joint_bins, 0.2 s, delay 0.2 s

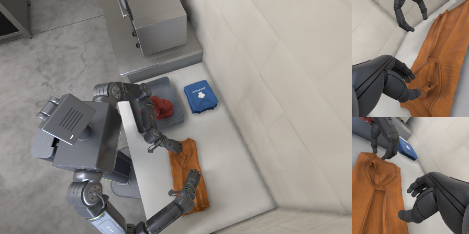R joints 24 38 -36 104 73 -61 -39, 468 -101 107, 6 17 -98, 30 94 18, 40, tips 13 13 104, 18 65 105, 3 66 105, -11 66 102, -23 67 92. L joints 17 35 -66 128 -12 -75 53, 376 50 72, 21 4 -98, -92 35 -18, 22, tips 13 -22 105, 17 -56 106, 3 -57 105, -10 -57 102, -24 -59 92. Torso joints 795. Base. Camera 448 -218 1208, -7 39 -92, 100 5 -5

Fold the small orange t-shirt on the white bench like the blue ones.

128 128 128 128 128 128 128 126 128 128 128 128 128 128 128 128 128 128 128 128 128 128 128 125 126 133 131 128 125 122 70 128 128 128 128 128 128 128 128 128 128 128 128 128 128 128 128 128 128 128
